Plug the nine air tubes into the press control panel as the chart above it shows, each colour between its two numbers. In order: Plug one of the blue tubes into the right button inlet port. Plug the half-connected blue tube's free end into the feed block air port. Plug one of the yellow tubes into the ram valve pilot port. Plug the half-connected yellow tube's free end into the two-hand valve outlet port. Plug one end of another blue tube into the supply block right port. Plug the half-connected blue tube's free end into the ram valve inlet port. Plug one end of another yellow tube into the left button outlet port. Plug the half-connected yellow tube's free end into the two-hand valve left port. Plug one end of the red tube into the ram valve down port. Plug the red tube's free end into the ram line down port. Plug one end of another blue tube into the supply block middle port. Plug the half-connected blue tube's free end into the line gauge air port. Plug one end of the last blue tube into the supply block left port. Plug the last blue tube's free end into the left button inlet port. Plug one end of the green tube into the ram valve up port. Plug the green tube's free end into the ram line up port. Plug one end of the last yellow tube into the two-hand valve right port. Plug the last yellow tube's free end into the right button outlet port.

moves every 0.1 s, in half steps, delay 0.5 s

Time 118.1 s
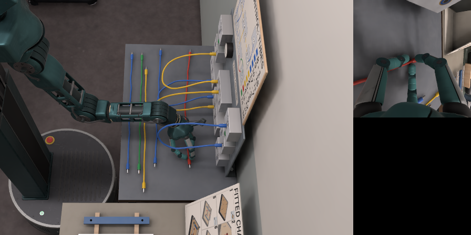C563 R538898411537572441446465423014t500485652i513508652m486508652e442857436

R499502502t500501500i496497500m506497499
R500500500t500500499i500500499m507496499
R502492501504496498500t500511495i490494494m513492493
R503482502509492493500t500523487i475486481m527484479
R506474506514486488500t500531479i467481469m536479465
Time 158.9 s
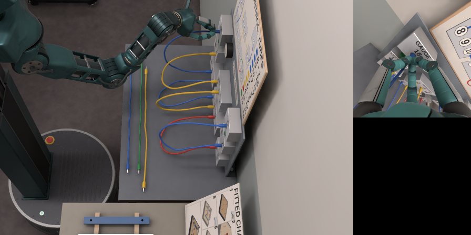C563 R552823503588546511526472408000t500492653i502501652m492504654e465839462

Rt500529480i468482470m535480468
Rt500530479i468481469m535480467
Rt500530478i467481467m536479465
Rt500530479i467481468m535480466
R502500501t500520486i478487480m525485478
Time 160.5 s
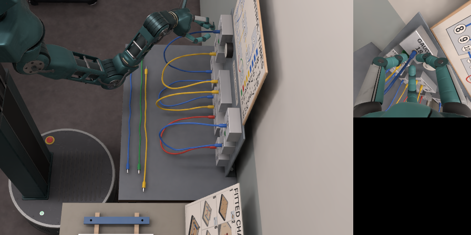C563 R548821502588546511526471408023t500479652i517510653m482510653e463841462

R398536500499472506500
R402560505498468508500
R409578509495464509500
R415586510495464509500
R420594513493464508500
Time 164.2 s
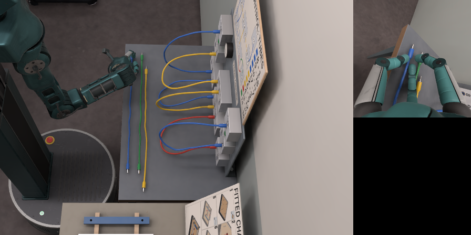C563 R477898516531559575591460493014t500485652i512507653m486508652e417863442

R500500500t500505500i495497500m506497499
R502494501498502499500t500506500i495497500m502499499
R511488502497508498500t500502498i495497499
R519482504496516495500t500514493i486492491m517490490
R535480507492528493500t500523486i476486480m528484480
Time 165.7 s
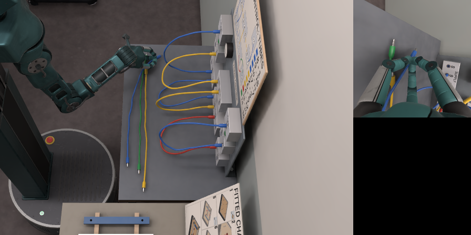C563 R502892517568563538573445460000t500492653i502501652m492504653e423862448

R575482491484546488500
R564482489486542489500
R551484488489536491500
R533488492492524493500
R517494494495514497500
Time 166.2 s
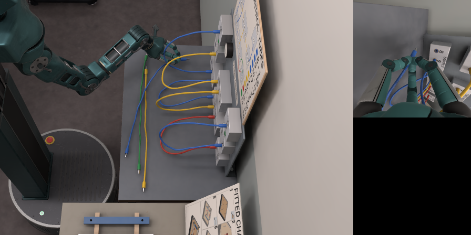C563 R529887515582556489541429443000t500492653i502501652m492504653e441852467

R508498495498508499500
hold
hold
R500500500
hold
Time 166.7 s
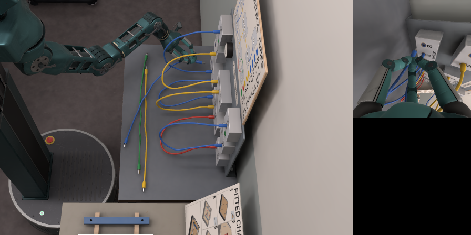C563 R541883512579547462519421441000t500492653i502501652m492504653e450843477

R504496500
R511490502
R516486500
R519486500
R518494497499496497500
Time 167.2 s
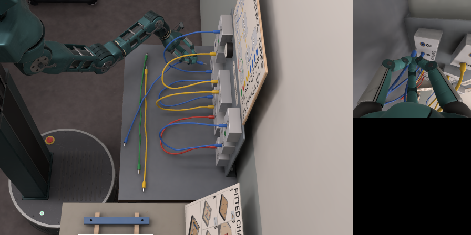C563 R541883511579547460517421441000t500492653i502501652m492504653e452841478

R516500496499492495500
R512506491500486488500
R509508489500480484500
R512508488502482485500
R520504493502486489500
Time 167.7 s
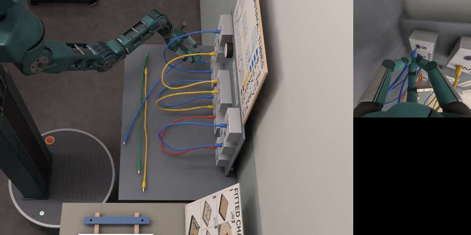C563 R545880511579547460517421441000t500492653i502501652m492504653e454839479

R530502497
R533502499499498497500
R535498500t500531478i467481466m537479466
R539498497t500527482i471483472m533481472
Rt500523486i475485478m529483478
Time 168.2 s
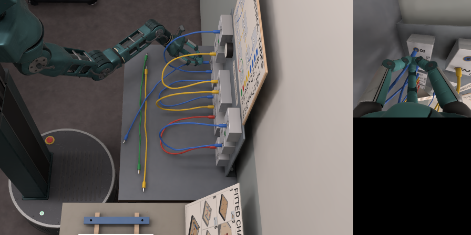C563 R548881510588538471517419443000t500492653i502501652m492504653e451845473

Rt500520489i478487483m525486483
R511502497t500521488i477487481m526485481
R500504496t500517491i482489486m521488486
R491504495t500515493i484491489m518489489
R486504496t500516492i483490488m519489488
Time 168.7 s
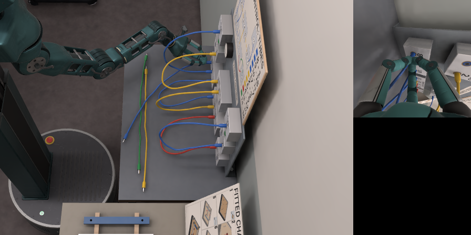C563 R551881510589537473517419444000t500492653i503502652m493504653e453843474

R488504497t500517491i482489487m520488487
Rt500518490i480489486m521488485
Rt500518489i480488484m522487484
Rt500519489i479488484m523487483
Rt500520488i478487483m524486482
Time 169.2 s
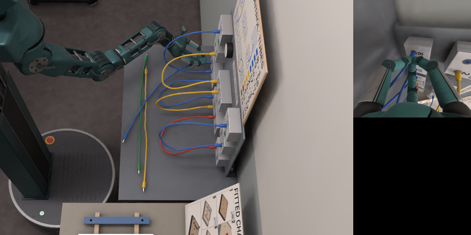C563 R550881510589536473516419444000t500492654i503502653m493504653e451845473

Rt500521487i477487481m525485481
Ri476486481m526485480
Rt500522486i475486479m527484479
Rt500523486i474485479m528484478
Rt500524485i473485478m529483477
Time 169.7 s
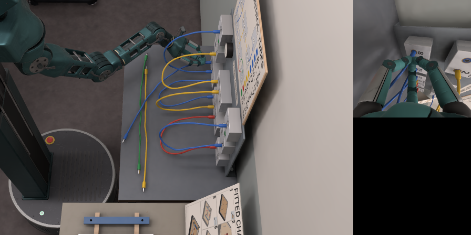C563 R550881509589536473516419444000t500492654i503502653m493504654e450845472

Rt500524484i473484476m529483476
Rt500525483i472484475m530483474
Rt500526483i471483474m531482474
Rt500524484i473484476m529483475
R494502499t500513491i485491487m518490486
R497502498t500497497i504502497m500500496
R497504498t500489499i513507500m491505499
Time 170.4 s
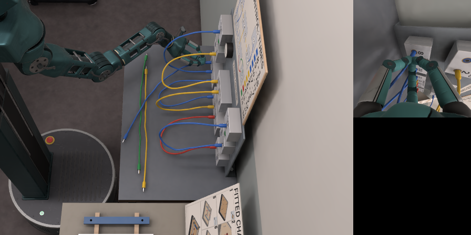C563 R550881509589536473516419444000t500492653i503502653m493504653e450845472

R496502500t500489500m490506500
R495498501t500489501m489506501
R491490507t500497501m495503501
R478486513503504499500i502501500m499501500
R461482519504510498500t500502500m501499500
R437482528508516495500
R414484531511524493500
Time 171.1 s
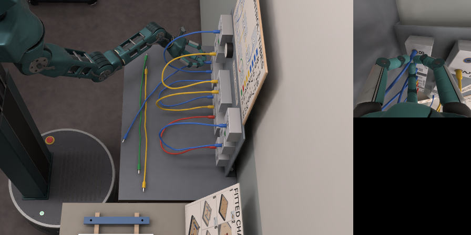C563 R549882509589536473516419444014t500483652i512507652m487508652e451845472

R395490528514530492500
R385492518517536491500
R381496501518540490500
R383496482520542491500
R389498460523542493500
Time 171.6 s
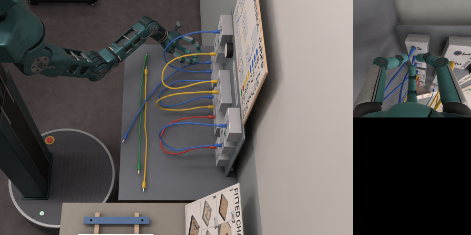C563 R541878513588536469511420440023t500480652i517510652m483510652e446847474

R398500441524540495500
R408500424523540497500
R419502410522540499500
R430504398519540500500
R442506391518538501500
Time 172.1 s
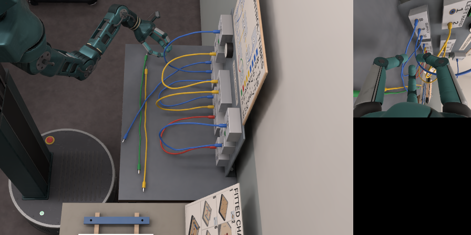C563 R507876514575537445480433428022t500480652i517510652m483510652e429853474

R450508384518538501500
R459510380517536503500
R470514378515538502500
R481520379512538503500
R496528381511540502500
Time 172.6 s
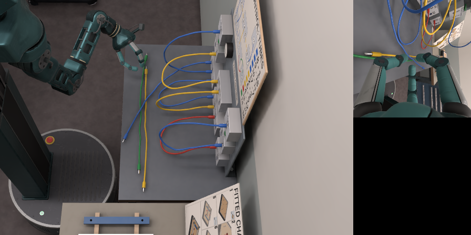C563 R483876491553549431453449428022t500480652i517510652m483510652e419860458

R509534391509540501500
R522538408505538499500
R526536432503530499500
R526528457501520498500
R518518478499512497500
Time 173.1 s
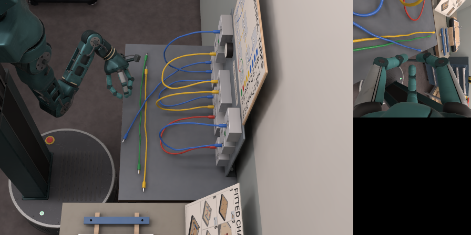C563 R474880462530560426433458439022t500480652i517510652m483510652e413863442

R510510492
hold
hold
R500506496
R500516488
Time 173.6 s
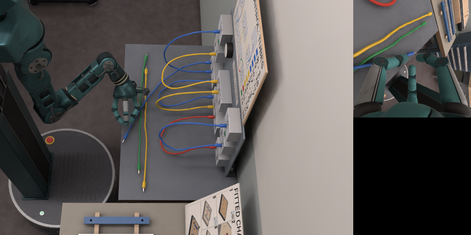C563 R478889439506565424417461460022t500480652i517510652m483510652e409863437

R500526484
R500530484
R499524490
R499516495
R501508498
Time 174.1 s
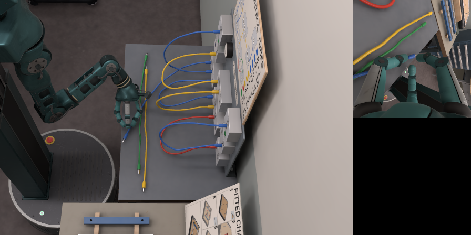C563 R479892438505564424416462462022t500480652i517510652m483510652e409863437

hold
hold
R499502502t500502500i498499500m502499500
Rt500504500i496498500m504498500
R499504502
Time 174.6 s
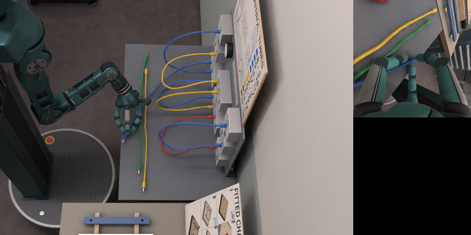C563 R479897435505564424416462462022t500481652i517510652m483510652e407863436

R499504502t500504500i496498500m504498500
R499504502t500504500i496498500m504498500
R501504503i496498500m504498500
Rt500503501i496498500m504498500
R501502503t500504501i496498500m504498500
R499498502t500504500i496498500m505497500
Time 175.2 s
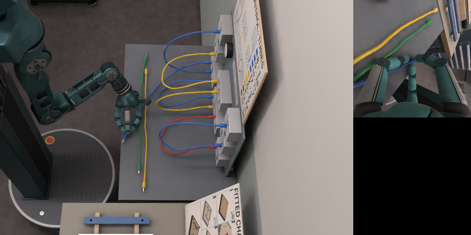C563 R479898435505564424416462462014t500486652i514508652m486508652e407863436

R498494503499498502500t500500499i496497500m506497499
R496482514496490502500i496497500m507496499
R493470528493482503500t500500499i495497500m503498498
R489462547490472506500i495497499
R487458565489462507500t500514493i485491489m519489488
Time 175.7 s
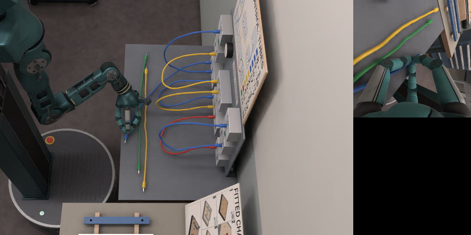C563 R479898436505564423416462462005t500489653i509505652m489506653e407863436

R488456579486454508500t500525484i472484474m533481473
R490456587484452507500t500533476i465480460m541476459
R495458595486450508500t500530478i466480462
R498460597486448508500
R503460597486448508500
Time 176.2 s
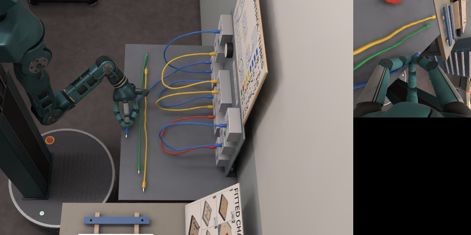C563 R477892442514561422422457453002t500487653i504502654m490506654e408863436

R506460596489450507500
R510460597491448507500
R517460596490448506500
R524460596491448504500
R533458597492448505500
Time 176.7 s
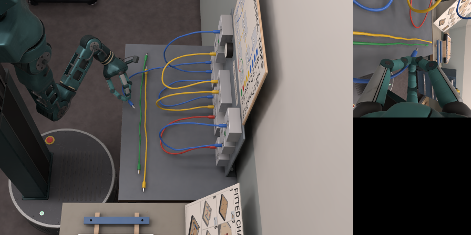C563 R476881466546552428453445431000t500491651i502501651m493504653e412863441

R546458595492450505500
R561458590491452504500
R579458579493460503500
R595460563496470502500
R608464541496482502500
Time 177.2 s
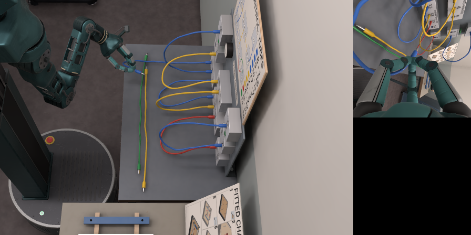C563 R482868496575549455497435424000t500491651i502501651m493504653e418861456

R618470521498494503500
R624476499500506504500
R622482482501516505500
R610488472502520504500
R593494469501518503500
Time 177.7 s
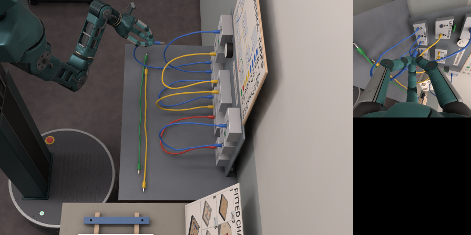C563 R502857517585549481525431432000t500491651i502501651m493504653e432854472

R566496474501514503500
R541498482502508501500
R517500491
hold
hold
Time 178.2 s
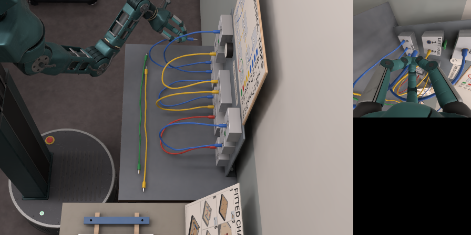C563 R531853516581552474522431431000t500491651i502501651m493504653e449843478

hold
R505498499
R513494498
R518492497
R521492496
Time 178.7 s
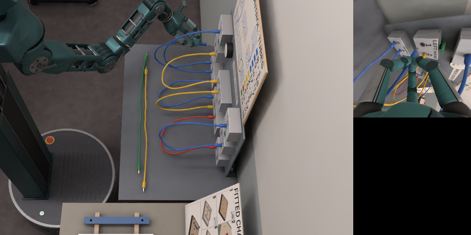C563 R542852512579553469518432429000t500491651i502501651m493504653e455839478

R520498493499494497500
R517502491501488494500
R517504491500484488500
R520504491499482486500
R527502493500486484500
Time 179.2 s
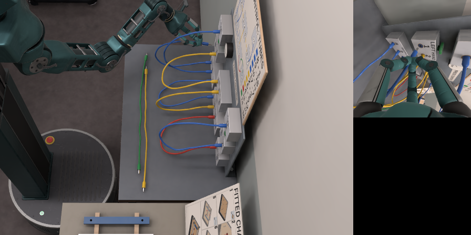C563 R544851511579553469518432429000t500491651i502501651m493504653e457838478

R534502497501494487500
R535500500499498490500
R536500498i466480463
Rt500528480i467481466m538478463
R522502499t500524483i470483471m535480468
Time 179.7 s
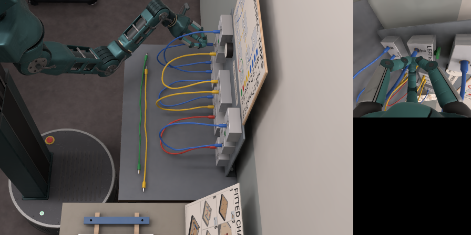C563 R549851510586546479521430431000t500491651i502501651m493504653e456841473

R511504497t500525483i469482470m536479467
R499504497t500526482i469482469m536479466
R489506496i468481468m537479465
R481506496
R485504498500500500500t500527481i467481466m537479464
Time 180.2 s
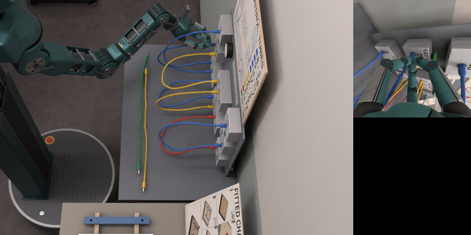C563 R552851510588542480519429432000t500492651i502501651m493504653e457841473

Rt500528480i466481465m538478462
Ri466480464
Rt500529479i465480463m539477460
hold
hold
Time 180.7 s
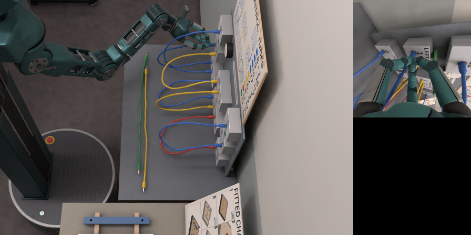C563 R551851509589541481518429432000t500492651i503501651m493504653e455843472

R494504499
Ri465480463m538478461
R496504500t500521485i473484474m531482472
R497504501t500505496i492496492m511493490
R498504499t500492501i510506500m494504499
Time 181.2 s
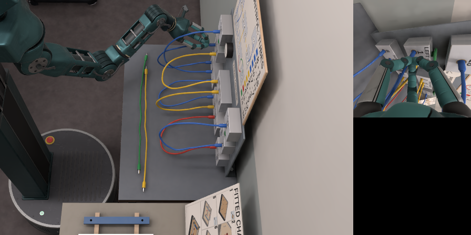C563 R550851509589541481518429432000t500492651i503502651m494504653e454843472

R498502499t500490502i512507502m491505500
R497500501t500489503m490506501
R496492502t500494501
R491480507501504498500t500499500m498501500
R487466513504510498500
R487448522505518496500
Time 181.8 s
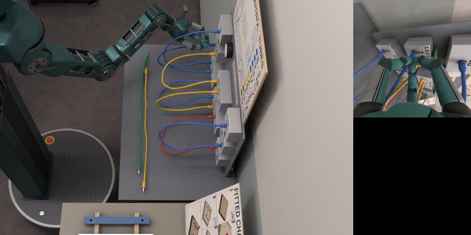C563 R550851509589541481518429432003t500488651i507504650m491505651e454843472

R490432529507528492500t500501500
R492424533511538490500
R494418529513544489500
R494418522514546488500
R490422513516546489500
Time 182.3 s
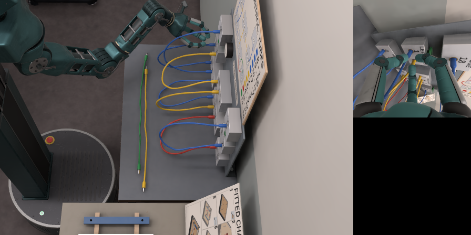C563 R547844512588540475512430429020t500481652i515509653m484509652e455840476

R488432500519546488500
R488442486519546488500
R482454471521544489500
R478464454522544490500
R474478434524542491500
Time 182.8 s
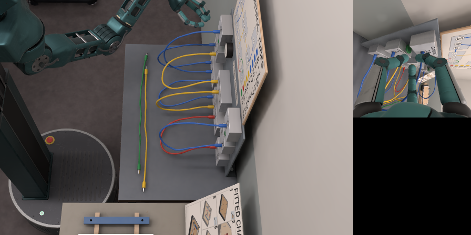C563 R545825518578537449479439424019t500482652i515509653m484509652e458827490

R470492417526542492500
R465510402527538493500
R463522394526534495500
R463532390523528497500
R463540390521524501500
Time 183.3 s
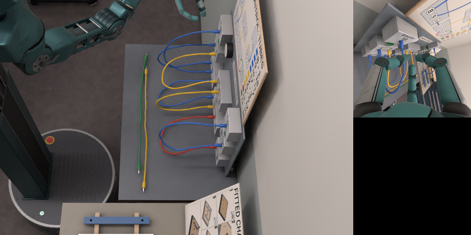C563 R539811507553544427439459432019t500482652i515509653m484509652e461815496

R462548391520520502500
R463554394518518501500
R465558395515516502500
R464562397513514505500
R461564400513512505500
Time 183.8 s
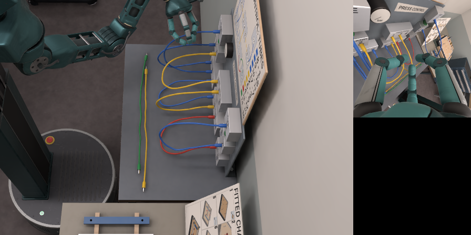C563 R529817482535558427421476444019t500482652i515509653m484509652e462826486

R462566403510510506500
R462570408508510507500
R461574409508508507500
R461578414507506509500
R458582417504506509500
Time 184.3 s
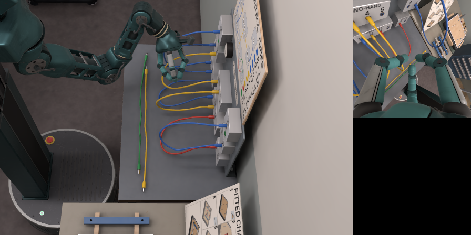C563 R518834451522571433413483453019t500482652i515509653m484509652e457845464

R457586423501504510500
R456590430497502510500
R456596437494502510500
R458598445494500510500
R461594456492498509500
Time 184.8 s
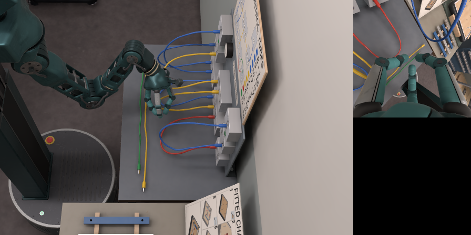C563 R508853430513577437412480458019t500482652i515509653m484509652e446855449

R467582466490498508500
R478560478492500505500
R487540487495500504500
R493520496
R498506499
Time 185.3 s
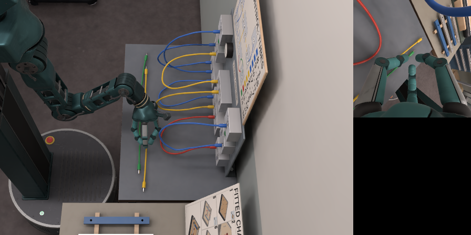C563 R495881411504575434413469460019t500482652i515509653m484509652e419863439

hold
hold
R498506496
R494514490
R493522484500502500500
